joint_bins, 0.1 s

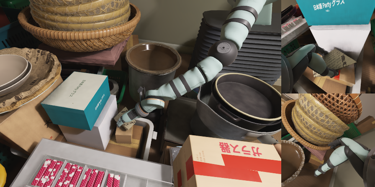R joints 150 45 -84 112 -129 107 -115, 531 31 857, 0 0 -100, 100 0 0, 81, tips 13 -10 103, 18 89 104, 3 90 105. L joints 37 53 -17 42 81 -18 32, 580 585 342, 27 -31 -91, -65 -76 6, 57, tips 13 -6 104, 17 -78 107, 3 -72 105. Torso joints 9. Camera 462 956 921, 10 -69 -72, -98 -19 5

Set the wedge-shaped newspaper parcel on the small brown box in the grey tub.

128 128 128 128 128 128 128 255 128 128 128 128 128 128 128 128 128 132 124 132 120 137 127 113 134 128 128 128 128 128 128 128 128 128 128
